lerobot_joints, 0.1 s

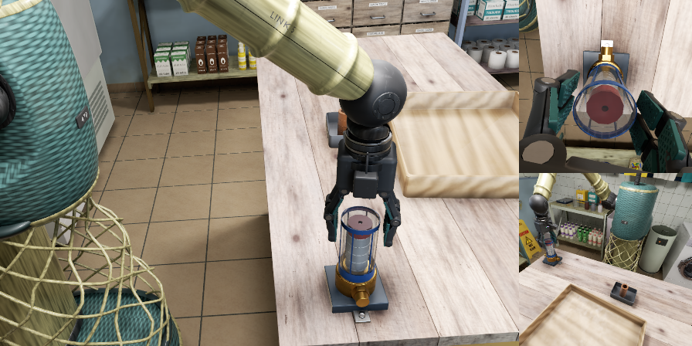R joints 142 23 11 98 -33 -50 115, 769 -317 1008, 0 0 -100, 99 -12 0, 72. Torso joints 615. Camera 676 -892 1511, -9 82 -57, 100 7 -5
{"j1.pos": 142.4, "j2.pos": 22.8, "j3.pos": 11.3, "j4.pos": 98.4, "j5.pos": -33.2, "j6.pos": -50.3, "j7.pos": 115.0, "grip.pos": 64, "t1.pos": 614.6}

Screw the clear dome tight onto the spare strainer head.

{"j1.pos": 142.5, "j2.pos": 22.8, "j3.pos": 11.2, "j4.pos": 98.4, "j5.pos": -33.1, "j6.pos": -50.3, "j7.pos": 115.4, "grip.pos": 64, "t1.pos": 614.6}
